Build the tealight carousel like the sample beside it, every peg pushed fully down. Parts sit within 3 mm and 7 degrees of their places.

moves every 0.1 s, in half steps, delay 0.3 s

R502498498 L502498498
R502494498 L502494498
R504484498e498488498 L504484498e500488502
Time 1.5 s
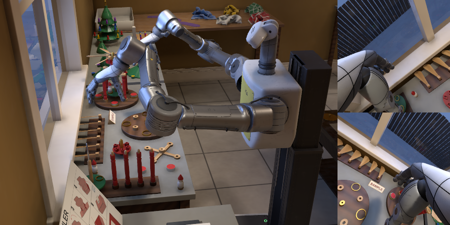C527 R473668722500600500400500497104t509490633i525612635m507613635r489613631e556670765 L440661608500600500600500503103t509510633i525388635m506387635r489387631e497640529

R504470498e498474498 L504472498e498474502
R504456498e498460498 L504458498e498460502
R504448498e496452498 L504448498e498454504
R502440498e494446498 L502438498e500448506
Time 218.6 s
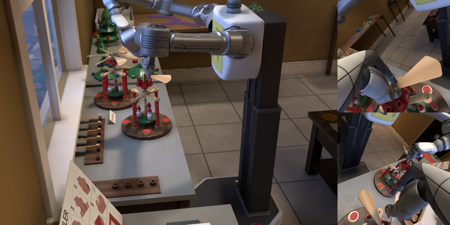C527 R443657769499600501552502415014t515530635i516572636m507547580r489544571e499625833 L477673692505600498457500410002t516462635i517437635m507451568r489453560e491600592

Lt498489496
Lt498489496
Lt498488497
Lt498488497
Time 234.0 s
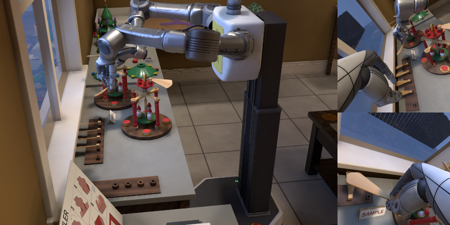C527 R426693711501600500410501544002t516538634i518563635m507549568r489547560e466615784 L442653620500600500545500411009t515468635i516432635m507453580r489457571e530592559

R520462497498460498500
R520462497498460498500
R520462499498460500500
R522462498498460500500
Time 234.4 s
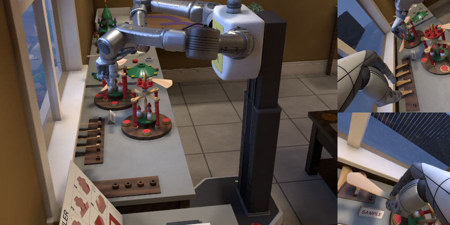C527 R429685711502600500402502517002t516538634i518563635m507549568r489547560e469609792 L442652620500600500545500411009t515468635i516432635m507453580r489457571e530591559

R524464496498460498500
R526466496498460498500e520474527
R526468496498462500500
R528468496500462500500
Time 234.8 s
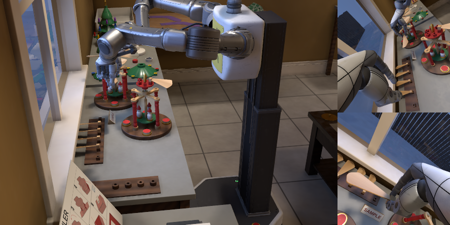C527 R433678710502600500401502489002t516538634i518563635m507549568r489547560e473604799 L442652620500600500545500411009t515468635i516432635m507453580r489457571e530591559

R530468494500460498500
R530468494498460498500t501511497
R530470496498460500500
R532474496500460500500
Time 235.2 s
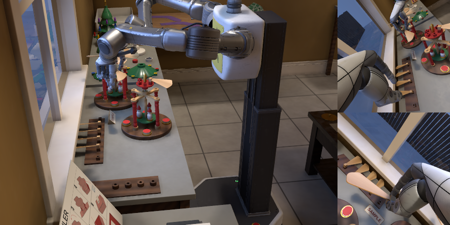C527 R438671709502600501408502462002t516538634i518563635m507549568r489547560e477599805 L442652620500600500545500411009t515468635i516432635m507453580r489457571e530591559

R534474496500460498500
R534474494498460498500e517470507
R535476492498462500500
R535478492500462500500
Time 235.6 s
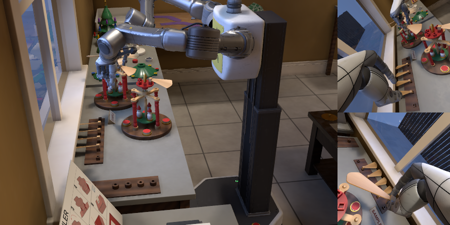C527 R443665708502600501422502437002t517538634i517563635m507549568r489547560e481595809 L442652620500600500545500411009t515468635i516432635m507453580r489457571e530591559

R537480491500460498500
R538480493500460498500
R538484493500460500500
R540484493500460500500
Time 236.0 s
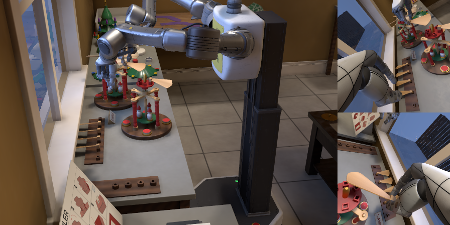C527 R450661706502600501443502418002t517538634i517563635m507549568r489547560e484589811 L442652620500600500545500411009t515468635i516432635m507453580r489457571e530591559

R542488493500460498500
R541492491500460498500
R541494491498460500500
R541500491500460500500
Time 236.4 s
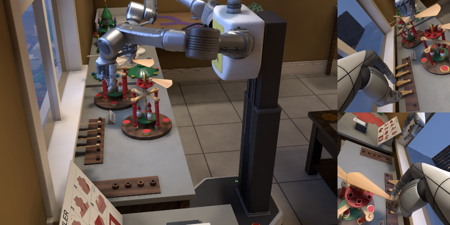C527 R458657704502600502468502405002t517538634i517563635m507549568r489547560e486585811 L442652620500600500545500411009t515468635i516432635m507453580r489457571e530591559

R541502491500460500500e487504485
R539508491500460500500
R538514493500460500500
R534522494500460500500
